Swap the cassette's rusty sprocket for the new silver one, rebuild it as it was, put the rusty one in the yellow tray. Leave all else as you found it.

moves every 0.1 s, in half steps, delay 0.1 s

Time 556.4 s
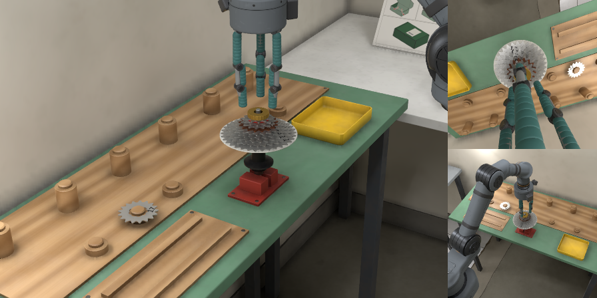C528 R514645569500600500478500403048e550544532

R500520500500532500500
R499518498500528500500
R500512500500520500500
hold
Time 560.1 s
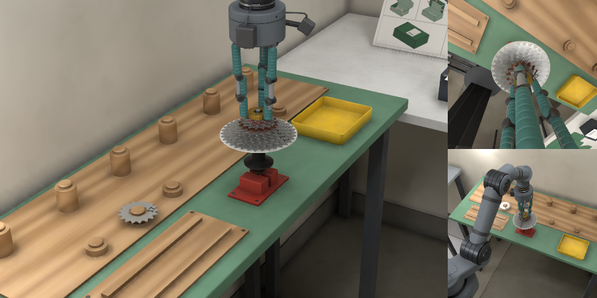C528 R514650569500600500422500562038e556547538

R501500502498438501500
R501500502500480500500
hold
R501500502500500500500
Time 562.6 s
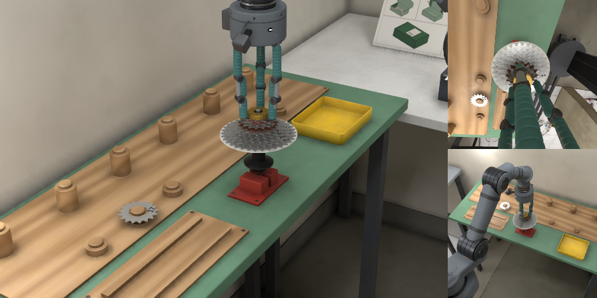C528 R514650569500600500599500516047e553546536

R500500500502606499500
R500498500500606500500
R500498500500606500500
R500500500500608500500
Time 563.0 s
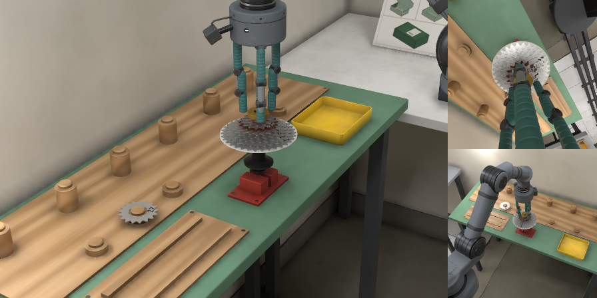C528 R514650569500600500580500440047e551545535

R500500500500608500500
R500500500499606498500
R500500500499606498500
R500500500502608499500
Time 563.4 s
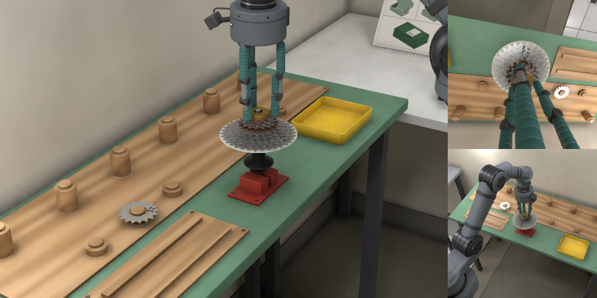C528 R514650569500600499511499401047e550545534

R500500500502600499500
R499500498500562500500
hold
hold
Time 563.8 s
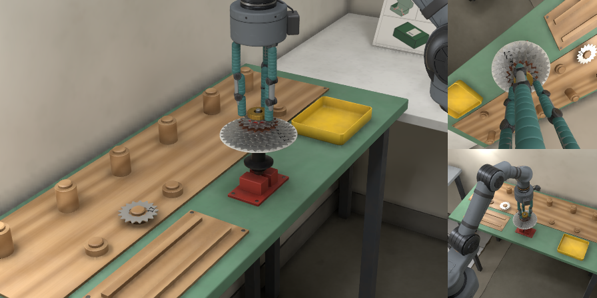C528 R514650569500600500455500411047e549545532

R501500502502498499488
hold
R500500500500500500500
R500500500
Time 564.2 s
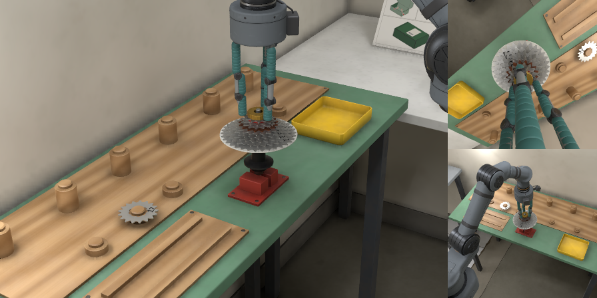C528 R514650569500600501454501411041e549545532

hold
hold
R500500500500500500504
hold
R500500500500492500500
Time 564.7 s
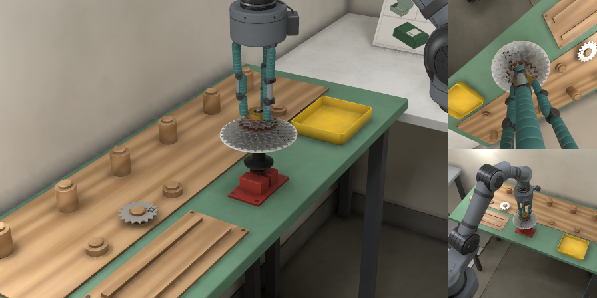C528 R514650569500600500454500411039e549545532

R500500500500454500500
R500500500500414500500
R500500500500396500500
R500500500500394500500
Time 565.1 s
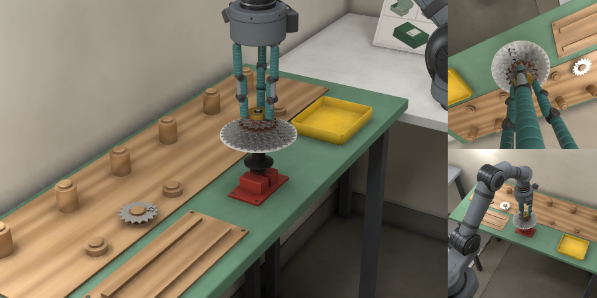C528 R514650569500600500497500400039e550545533

R500500500500394500500
R501500502500392500500
R501500502500394500500
R501500502500394500500
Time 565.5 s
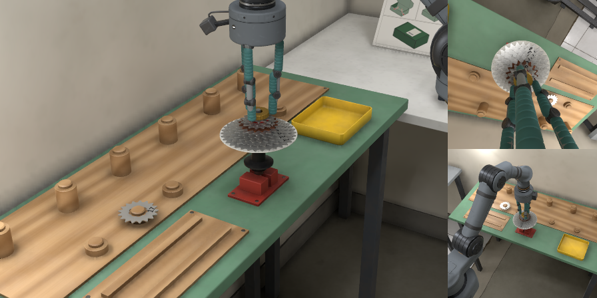C528 R514650569500600500563500422039e550545534

R501500502501392502500
R501500502501392502500
R501500502500392500500
R501500502500392500500
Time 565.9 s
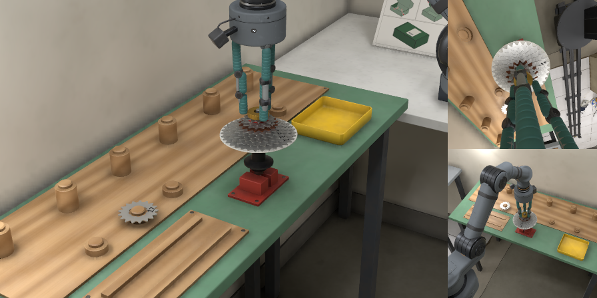C528 R514650569500600500600500502039e552545536

R501500502500394500500
R501500502500392500500
R501500502501392502500
R501500502501394502500
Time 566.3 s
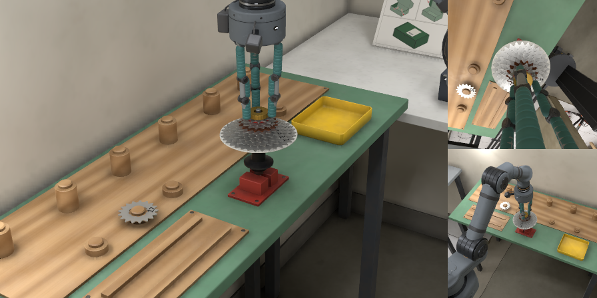C528 R514650569500600500566500575039e553546537

R501500502500394500500
R501500502500392500500
R501500502501394502500
R501500502501394502500
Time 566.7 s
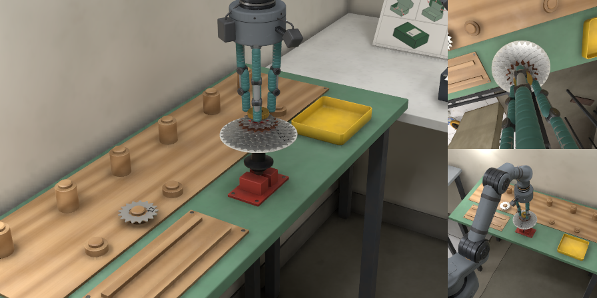C528 R514650569500600500491500600039e555546538

R501500502501392502500
R501500502501394502500
R501500502500392500500
R500500500500400500500
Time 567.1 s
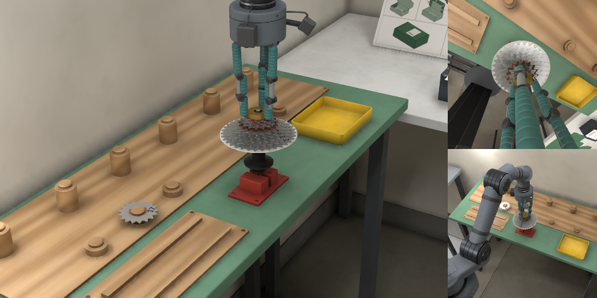C528 R514650569500600500428500570039e555547538

R500500500500438500500
R500500500500478500500
hold
hold
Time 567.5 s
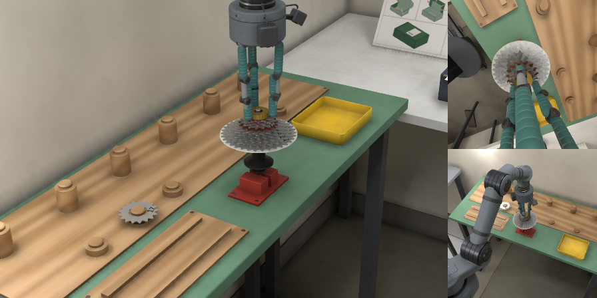C528 R514650569500600500404500528039e556547538

R500500500500502500510
R500500500500500500507
hold
hold
